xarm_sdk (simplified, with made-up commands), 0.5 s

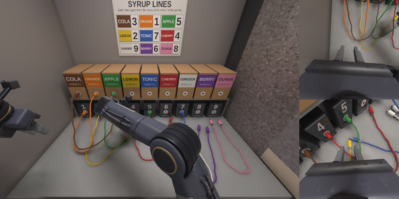R 547 90 86, 52 -39 -76, -62 -79 -1, 30. L 342 387 217, 43 0 -90, 0 -100 0, 30. Base. Head 0 31. Camera 62 2 515, 86 0 -52, 0 -100 0
right.set_servo_cartesian([547.3, 90.1, 85.6, -179.0, -40.5, -38.9])
right.set_gripper_position(228)
left.set_servo_cartesian([341.8, 387.4, 217.2, 179.9, -25.3, 0.0])
left.set_gripper_position(232)
base.move(0.0, 0.0, 0.0)
head.move(0.0, 31.0)

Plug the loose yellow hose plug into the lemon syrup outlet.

right.set_servo_cartesian([566.6, 74.8, 57.4, -179.4, -29.6, -40.9])
head.move(0.0, 31.2)
